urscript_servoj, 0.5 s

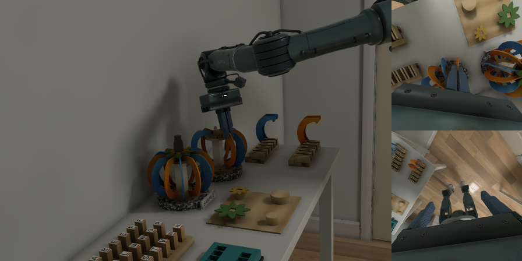R joints 113 29 -81 111 -64 100 -94, 345 -72 406, 0 0 -100, 0 -100 0, 110. L joints 62 65 -68 72 83 -98 -170, 427 492 137, -26 -2 -96, -9 100 0, 2. Torso joints 465. Base. Camera -688 1134 518, 87 -42 -27, -46 -89 -8
servoj([1.9677, 0.5133, -1.4187, 1.9452, -1.1151, 1.7528, -1.6395]) # right
rq_move(0) # right
servoj([1.0816, 1.1356, -1.1846, 1.2507, 1.4424, -1.7117, -2.9655]) # left
rq_move(250) # left
set_torso([0.465])
set_base([0.000, 0.000, 0.0000])

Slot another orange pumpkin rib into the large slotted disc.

servoj([1.0746, 1.1302, -1.1848, 1.2426, 1.4397, -1.7000, -2.9640]) # left
rq_move(255) # left
